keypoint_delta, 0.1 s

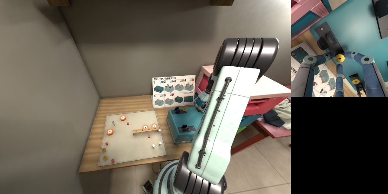R 415 564 478, 0 100 -1, -80 -1 -60, 34, tips 0 -25 147, 22 12 147, -22 12 146. Base. Camera 757, 0 69 72, 100 0 0

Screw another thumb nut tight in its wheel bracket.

R500501500493500494507500504t500505500i495498500m504498500 B500500500
